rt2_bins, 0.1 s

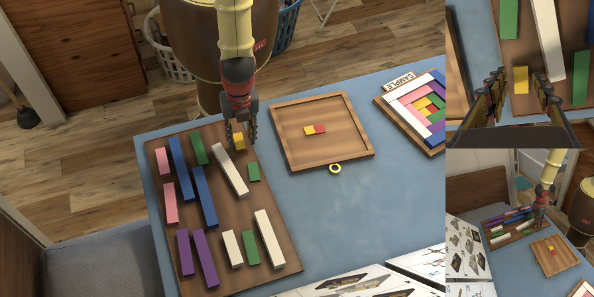R 426 -263 61, 0 0 -100, -46 -89 0, 44. Camera 966 -683 1046, -46 30 -84, 62 78 -6

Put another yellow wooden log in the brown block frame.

0 128 127 123 128 128 128 171
